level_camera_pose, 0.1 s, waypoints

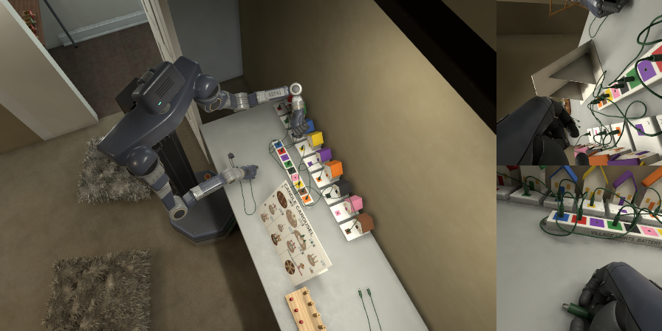R -50 1609 780, -7 89 45, 99 0 16, 9, tips 17 29 106, 18 62 107, 6 44 74, -10 40 66, -21 39 59. L 255 1416 882, 61 64 -46, 60 1 80, 11, tips 17 -29 106, 17 -66 108, 7 -44 74, -10 -40 66, -22 -39 59. Base. Camera 1607, -3 89 45, 100 3 0
R488902445493589545599500516009t500500500i500500500m500500500r500500500l500500500 L564854471561564454560501580011t500500500i500500500m500500500r500500500l500500500 B500500500

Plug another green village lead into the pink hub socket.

R487903445492589545599500516012t500499500i499504501m500500501l500500501 L564854471561565455559501581011t500501500i500499500
